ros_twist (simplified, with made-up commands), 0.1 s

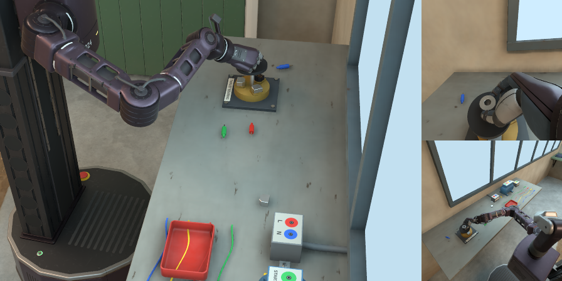R 545 98 113, 6 71 -71, 100 -9 0, 13, tips 11 21 104, 13 56 105, 5 37 57, -8 34 52, -17 33 46. Base. Camera 809 -1429 1148, -18 74 -65, 97 24 -1

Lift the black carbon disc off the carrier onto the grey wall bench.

twist: {linear: {x: -0.103, y: 0.210, z: -0.020}, angular: {x: 0.00, y: 0.00, z: 0.00}}
gripper: {position: 0.000}
thumb: {thumb_x: 0.000, thumb_y: 0.000, thumb_z: 0.000}
index: {index_x: 0.000, index_y: 0.000, index_z: 0.000}
middle: {middle_x: 0.000, middle_y: 0.000, middle_z: -0.016}
ring: {ring_x: 0.002, ring_y: -0.002, ring_z: -0.020}
little: {little_x: 0.000, little_y: 0.000, little_z: -0.011}
cmd_vel: {linear: {x: 0.000, y: 0.000}, angular: {z: 0.00}}
